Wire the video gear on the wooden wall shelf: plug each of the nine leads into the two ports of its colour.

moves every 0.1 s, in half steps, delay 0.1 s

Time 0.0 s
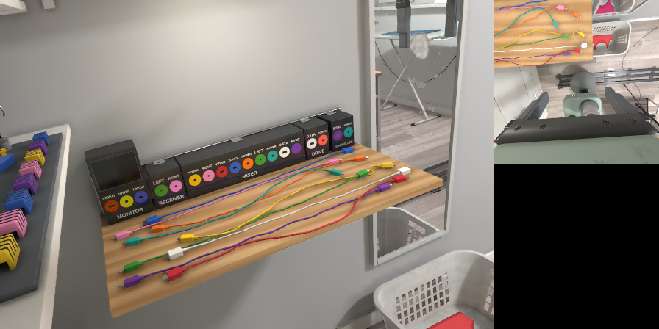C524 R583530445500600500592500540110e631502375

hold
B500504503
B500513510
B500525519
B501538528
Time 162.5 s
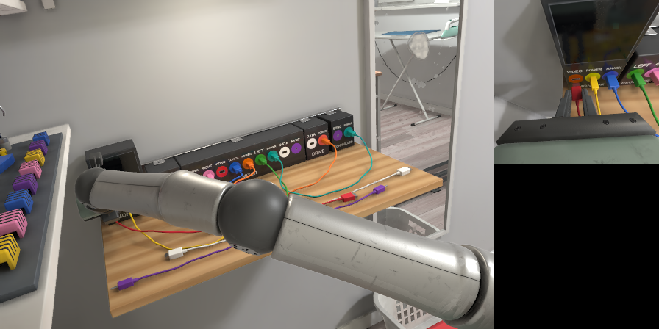C524 R396603451469562572592500539019e490563358

R492498518
R494500515
R494500515
hold
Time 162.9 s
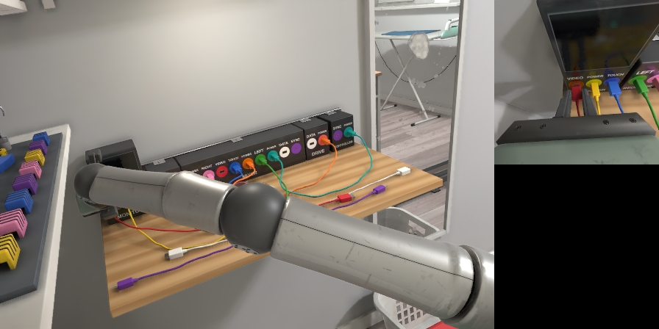C524 R395603453469562572592500539019e490567363

hold
R493502517
R491502520
R489504526505498504500
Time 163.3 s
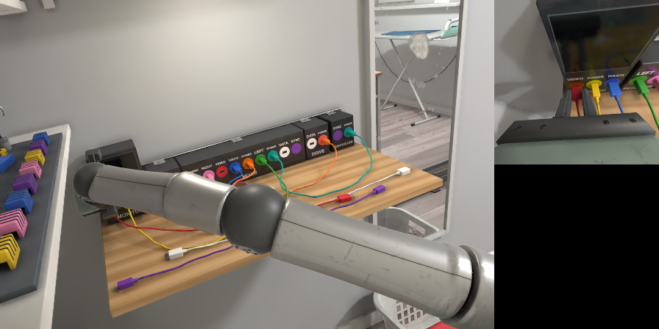C524 R395603454470563572592500539019e490568365

R490504524
R490504522509500504500
R490506522511500505500
hold
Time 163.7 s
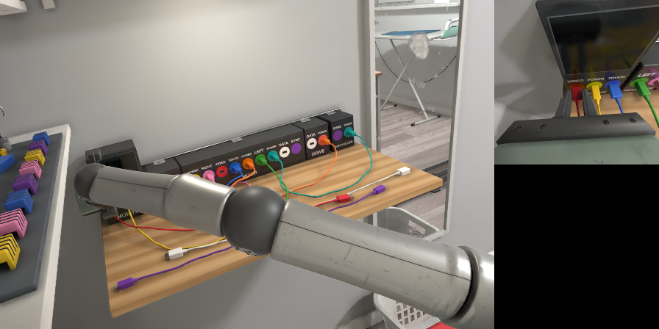C524 R394603455469561573592500539019e489570366

R490506522505498504500
hold
hold
R495502511
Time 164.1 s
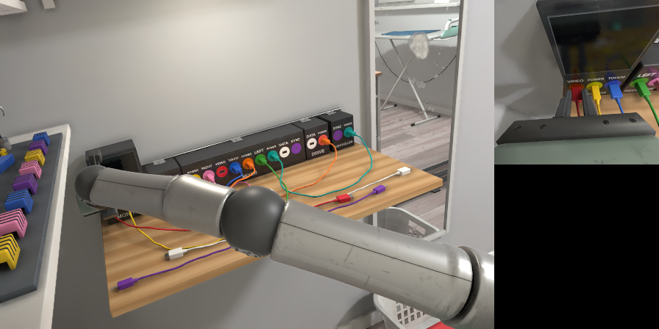C524 R394603455469560574592500539019e489569364

R497498503506498502510
R497498501504500502500
R499498497
R501492492
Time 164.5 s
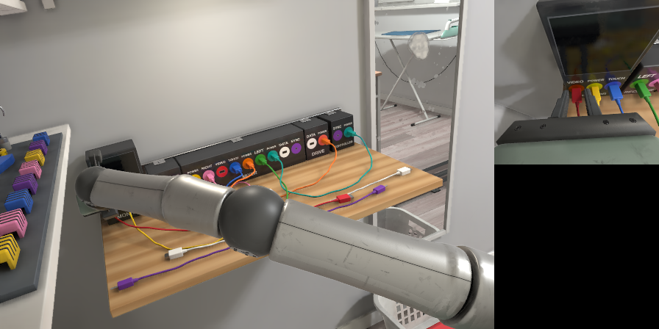C524 R394602455469559574592500539029e489568363

R508486486
R522480479500504500500
R536478476498510499500
R557480479496520500500
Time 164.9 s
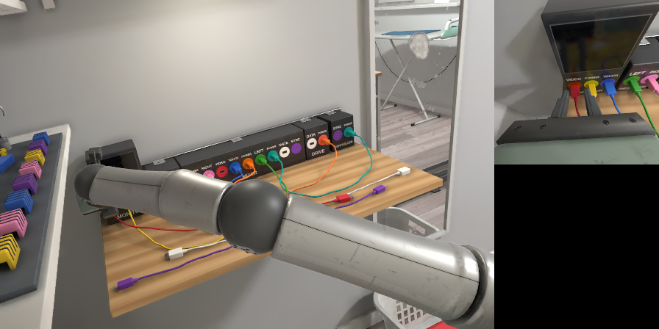C524 R397599451470559575593500537029e490563358

R580486487492528499500
R596494494493532497500
R605502499493534497500e514470458
R608504501490536498500
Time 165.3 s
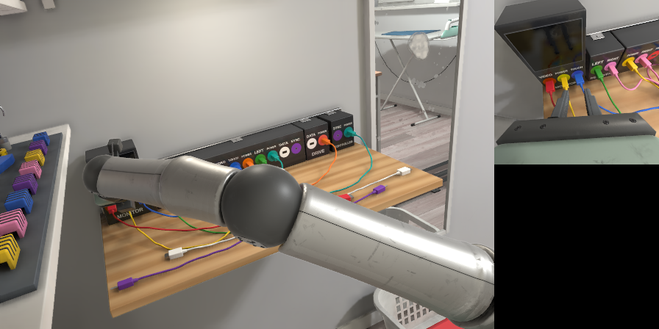C524 R416597449486563577599501517029e494554349

R610504502489538500500
R610506504491536501500
R610506502492536499500
R612506503491536501500
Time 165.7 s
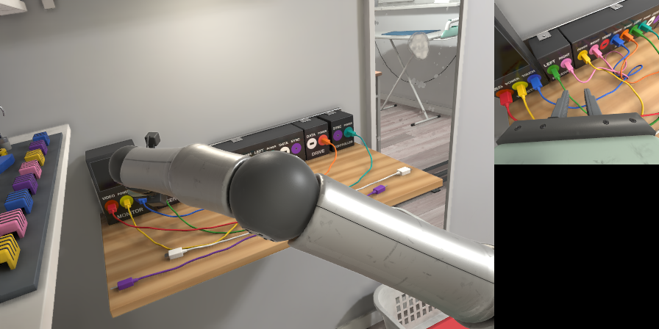C524 R440598449506568573600501490029e497547342

R610506502491536501500
R610504502491536501500
R610506502490538502500
R610506502490536502500
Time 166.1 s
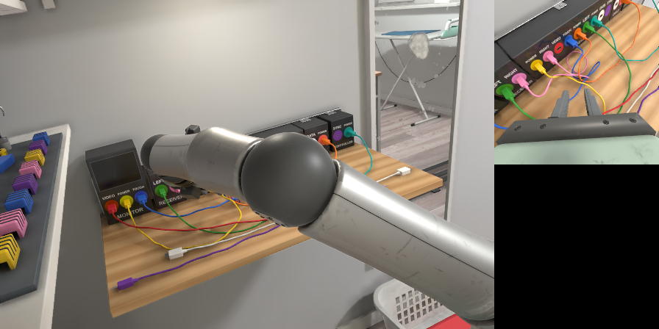C524 R464599450525573564593501464029e502542340

R608506501492536503500
R608504501491536505500
R608504501491536505500
R610506502494536504500e513486510
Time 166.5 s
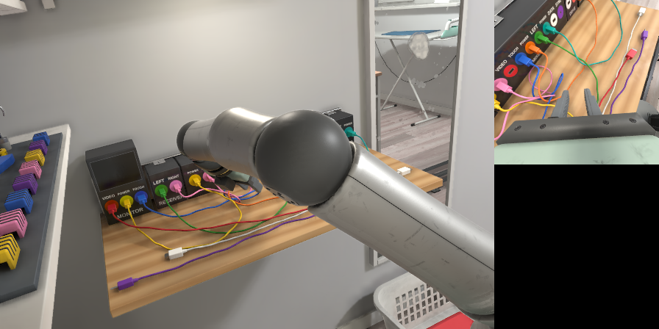C524 R488600450538578550580500440029e506537341

R608506501494536504500e512488512
R608504501493534506500e516484518
R608504501495534507500e519484521
R603508499495536507500
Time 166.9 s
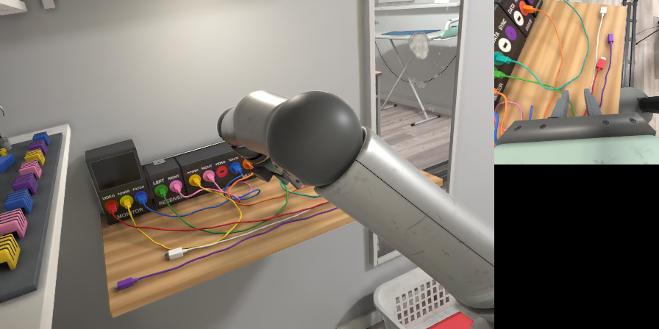C524 R513601450546582535561500421029e510533344

R594514499495536507500
R579522499495534507500
R562530498497534507500
R542530499498528506500
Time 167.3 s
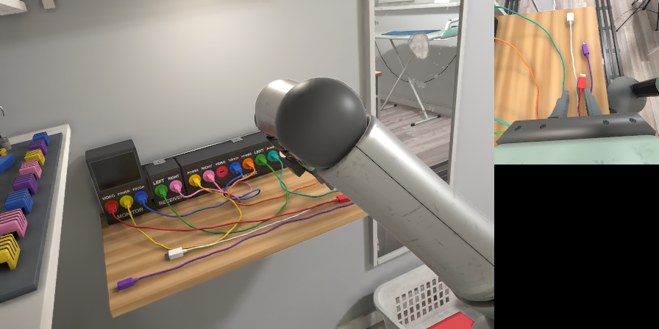C524 R532605450549585520538500407029e513531351

R524526500498520504500
R511514500499510502500
hold
hold
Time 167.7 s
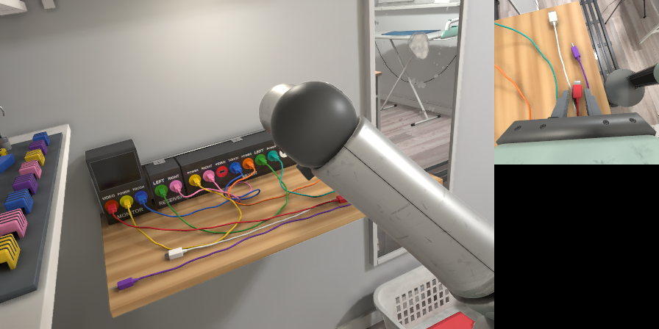C524 R537610450549586512525500403029e512533356

R498500499
hold
hold
hold
R504504502499504502496
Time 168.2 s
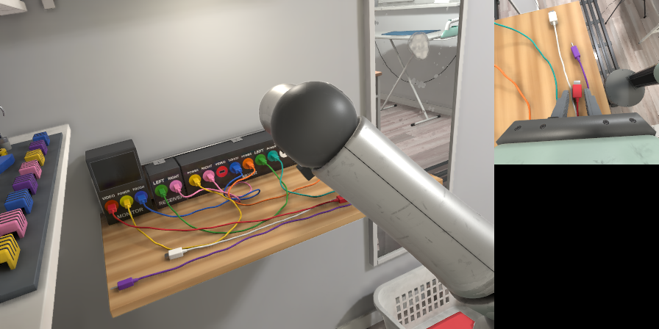C524 R537610450549586513526500403029e512533356

R506510501499508502500
R507516499500510500500
R505520498501508498500
R504518500
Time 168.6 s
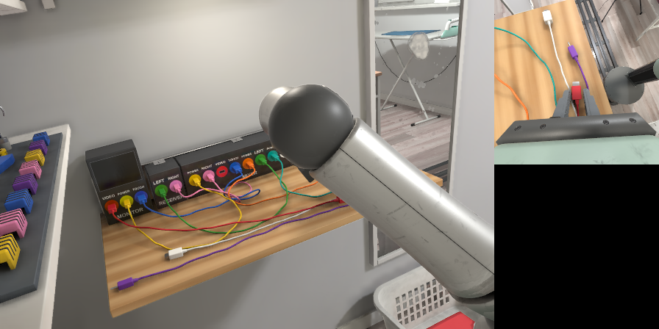C524 R538612450549587510520500402025e511534357

R502514501
R500508500
hold
hold
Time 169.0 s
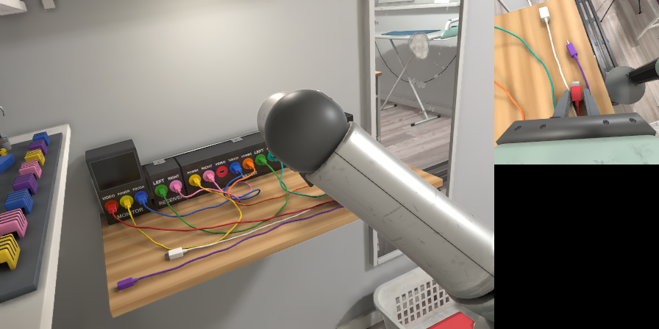C524 R538615450549587510519500402025e509536358

R500500500500500500475
hold
hold
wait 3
R500488500
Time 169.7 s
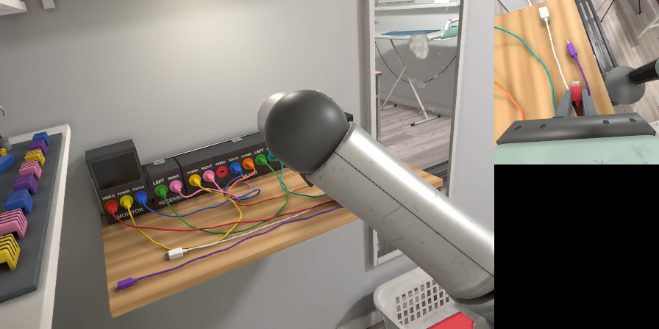C524 R538615450549587510519500402019e509536358

R497476501500498500500
R489468504499490502500
R479464508500482500500
R469464511500472500500
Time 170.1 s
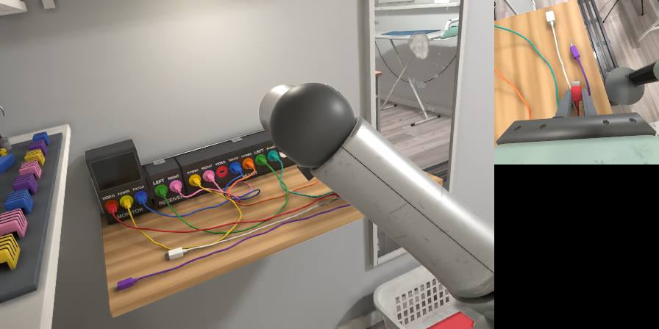C524 R537609450548587512524500403019e511534357

R462468512500466500500
R457474514500464500500
R452480516500462500500
R447486516502462501500
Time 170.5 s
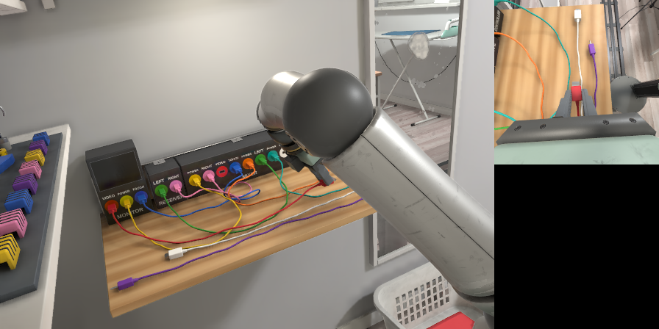C524 R528603453544587524548500412019e515529353

R446492518502464501500
R444496519500462500500
R444496519500462500500
R445494517500464500500
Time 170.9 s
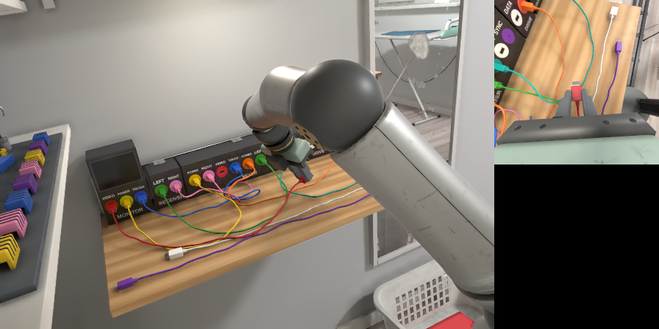C524 R516601457535587536571500430019e518527352

R445496517500464500500
R445496517500462500500
R443494517502462501500
R443494517501462503500
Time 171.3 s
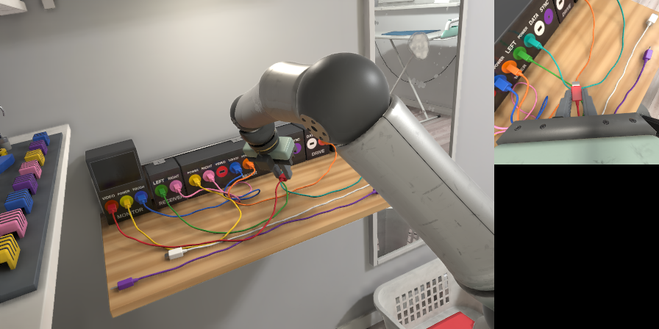C524 R503600461524587544588500453019e520526353

R444496515499462502500
R445496517500464500500
R443496517500464500500
R443494517500462500500
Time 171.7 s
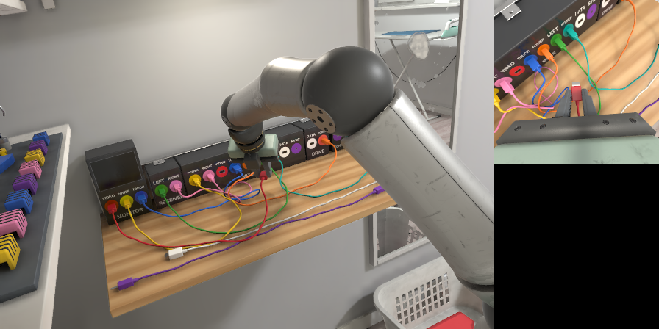C524 R491599465510587549598500480019e522525356

R445494516500462500500
R446498514499462502500
R449502513499462502500
R458510512502462501500
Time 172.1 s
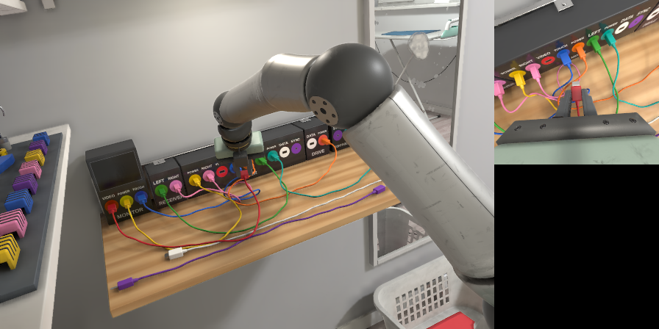C524 R479598468496587549600500509019e524525362

R465518511502464501500
R473520512500468500500
R478518516500474500500
R481512518500484500500
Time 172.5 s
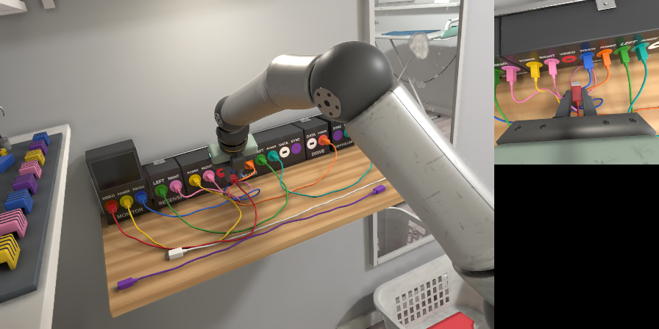C524 R471602471483587547594500534019e526525368

R487506516499492502500
R494502508
R498500504
hold
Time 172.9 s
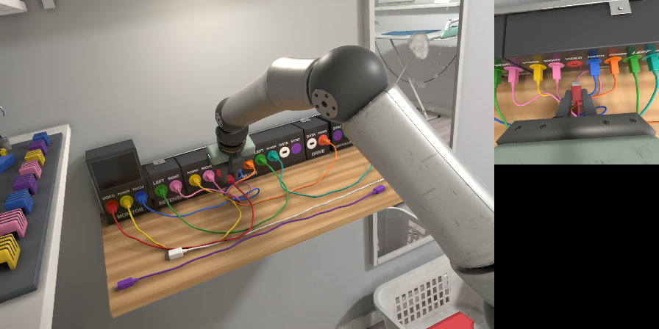C524 R469603474480587546592501539019e526527372

hold
hold
R498500510
R492502523
R487502531502500501500
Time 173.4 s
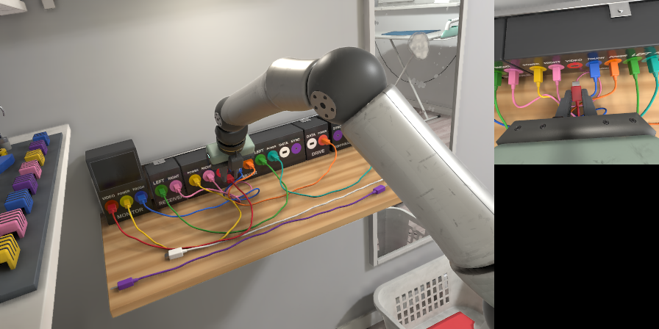C524 R469603475480587546592501539019e526528373

R485500535
R487500531
R488502528
R492500518
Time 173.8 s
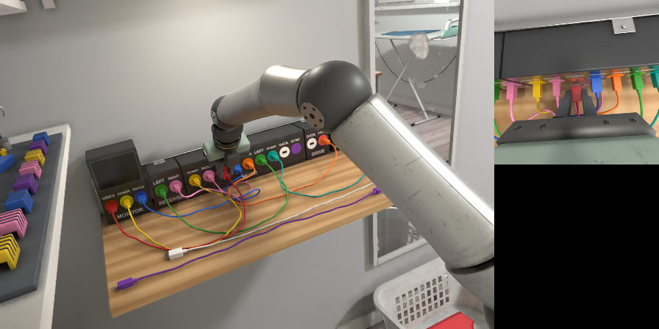C524 R465603482480586546592501539019e523532378

R494500513
R495500511
R496500509
hold
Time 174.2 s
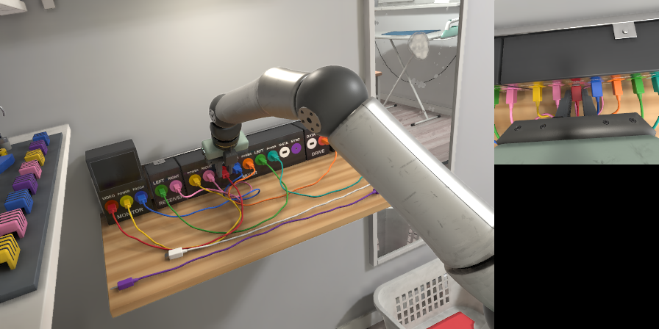C524 R465603484480587546592500539019e522534381

hold
R494500513
R492502518506500502500
R490502524
R490502522
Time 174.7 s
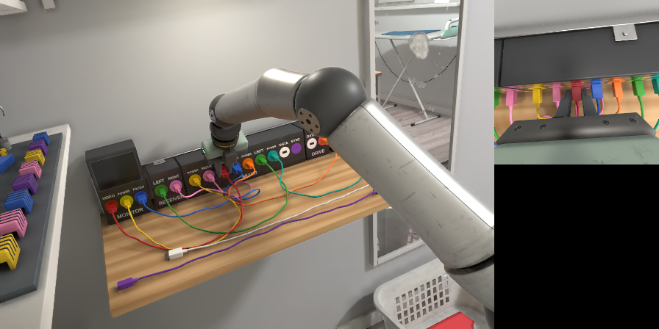C524 R464603485480586546592501539019e522535381

R491504520507500503500
R491506520513500506500
hold
hold
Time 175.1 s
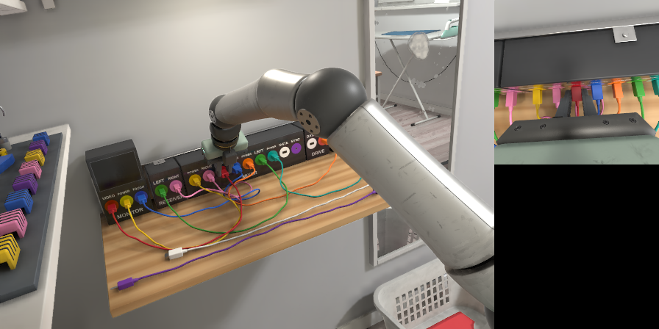C524 R464603485479585548592500539019e521535382

R495502511
R497500503506500502510
R497498501
hold
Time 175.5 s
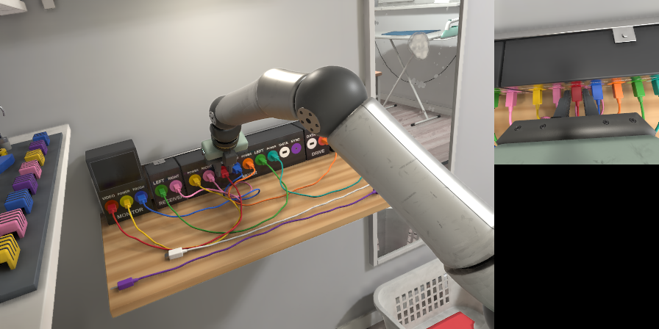C524 R464603485479585549592500539029e522534380

hold
hold
R502496494
R505490489
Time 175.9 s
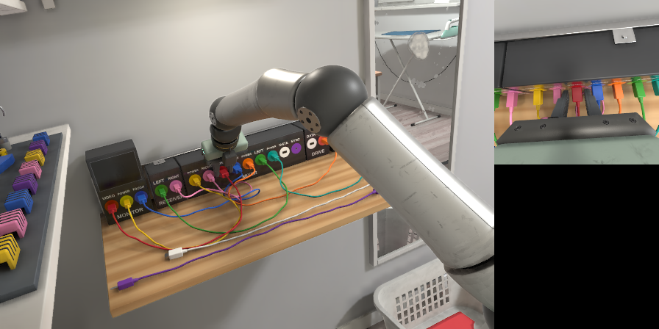C524 R464603485479584550592500539029e522534380

R509484484
R515482480500504500500
R534482476500512500500
R551484472500520500500e510474456
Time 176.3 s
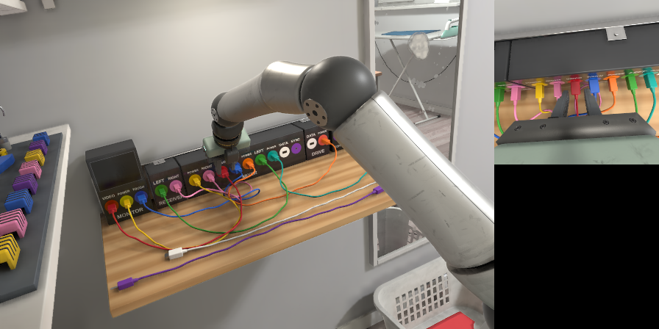C524 R467600481480584550593500537029e524531377

R573488477498528499500e509474454
R589494482498534499500
R600500491498538499500
R604504497498538499500
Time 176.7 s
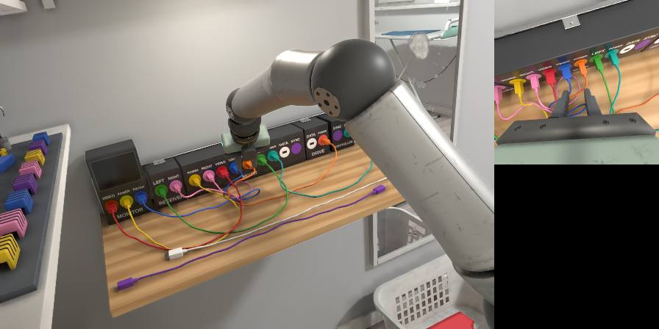C524 R484597476491584553599501515029e526525367

R607506500498538499500
R607506500498538499500
R605506499498538499500
R604506501498538499500
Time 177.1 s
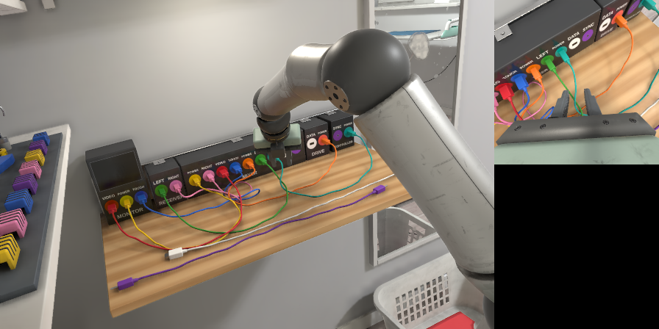C524 R508599476507585552599501486029e529522363

R607504500498536499500
R607506500498538499500
R605506499500538500500
R603506499500538500500
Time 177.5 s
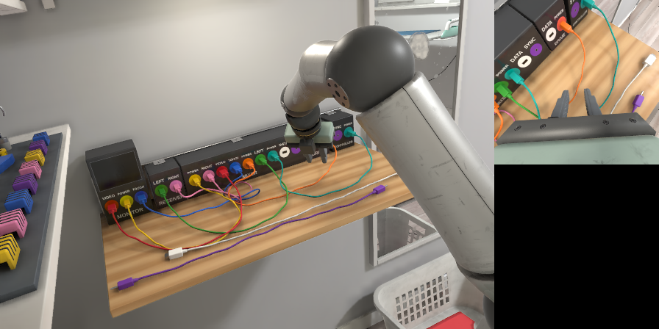C524 R531600476521586547591501458029e530521363

R606506498498538499500
R605506499498536499500
R605506499498536499500
R604506497499538502500
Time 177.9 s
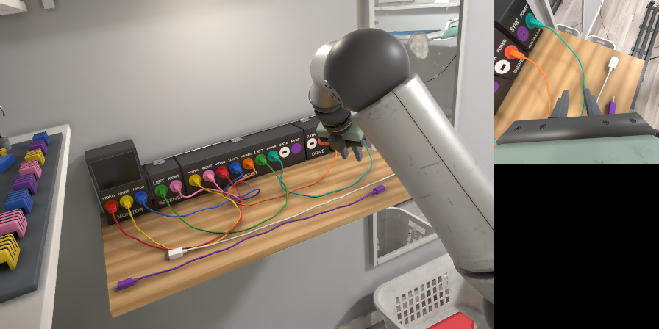C524 R555601476533586539576500435029e530522367

R598508499499538502500
R594512499498538499500e489524541
R575522498498536499500
R556530496500536500500
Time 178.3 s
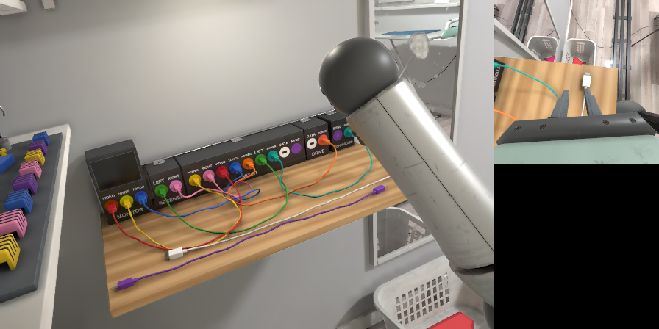C524 R576604476542587527553500416029e530525375

R540528498500530500500
R525524498500520500500
R512514498500510500500
R503504499500504500500
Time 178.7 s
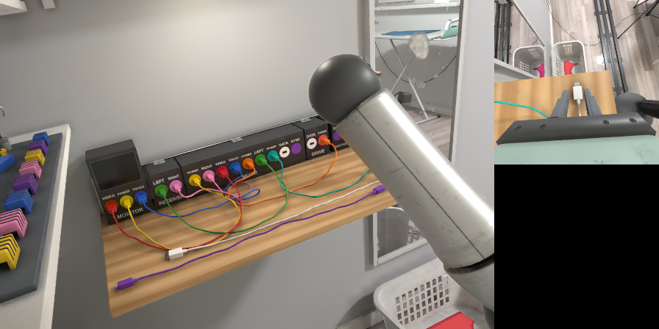C524 R584609475547587518536500407029e527531383

hold
R500500500
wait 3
R500506500
R502512501
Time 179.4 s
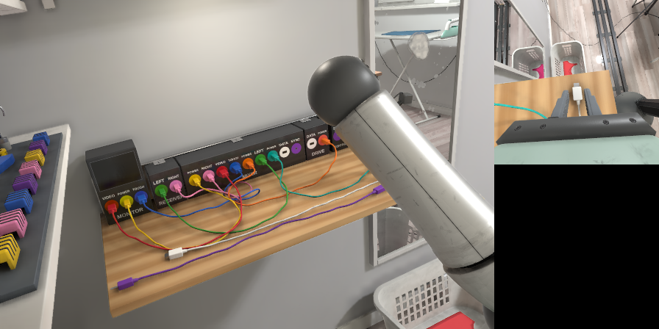C524 R584610475547587518535500406029e527532383

R504518500
R504520500
R500516500
R499512502
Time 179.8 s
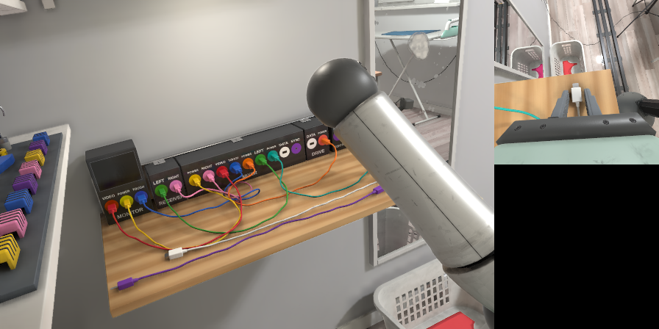C524 R585614475547587517535500406029e526533385

R500508500
hold
hold
R500498500500500500471
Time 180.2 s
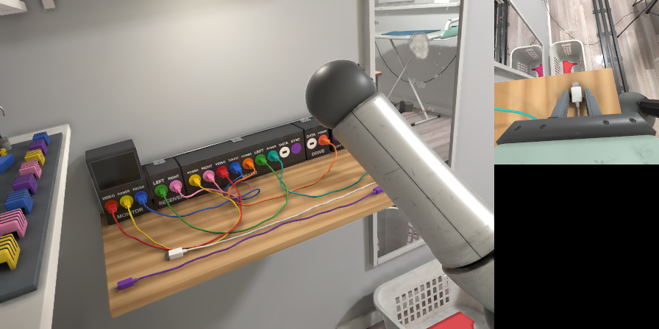C524 R584615475547587518535500406029e526534385

hold
R500500500
hold
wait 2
R500488500500498500500
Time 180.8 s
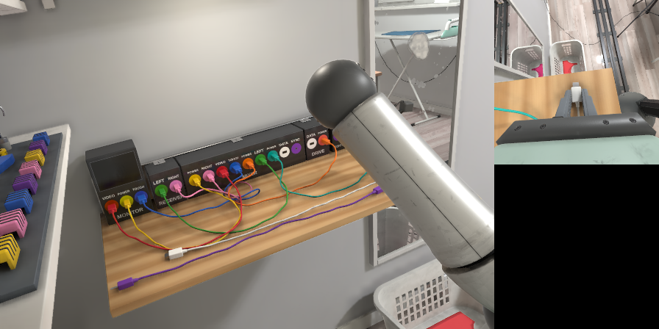C524 R584615475547587518535500406019e526533385

R497476501500496500500
R491468505500490500500
R484466511500484500500
R477468514500474500500
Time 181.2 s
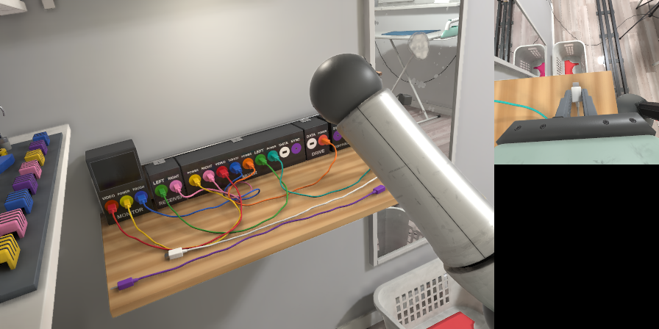C524 R583610476546587520541500409019e527531383

R471472518500466500500
R467476521500464500500
R465480522500464500500
R462484523500464500500
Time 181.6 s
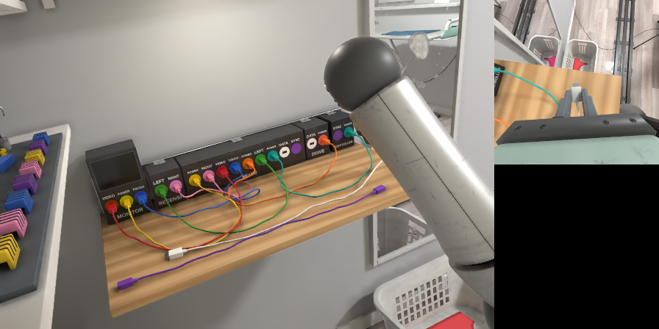C524 R577604480539587531562500422019e532526378

R460488522502464501500
R459492524502462501500
R459494524500462500500
R457494525500464500500
